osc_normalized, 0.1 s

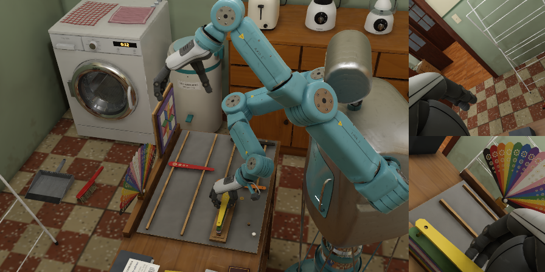R 426 -64 84, 3 -5 -100, 94 -32 4, 18, tips 15 31 124, 23 64 125, 6 64 125. L 534 51 636, 0 0 -100, -100 0 0, 96, tips 15 12 123, 21 -106 124, 4 -106 125. Base. Camera 574 944 1225, -7 -77 -63, -99 12 -4

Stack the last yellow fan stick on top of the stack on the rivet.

[0.000, 0.000, -0.008, 0.000, 0.000, 0.000, 0.93, 0.000, 0.000, 0.000, 0.000, 0.000, 0.000, 0.000, 0.000, 0.000, 0.000, 0.000, 0.000, 0.000, 0.000, 0.000, -1.00, 0.000, 0.000, 0.000, 0.000, 0.000, 0.000, 0.000, 0.000, 0.000, 0.000, 0.000, 0.000]
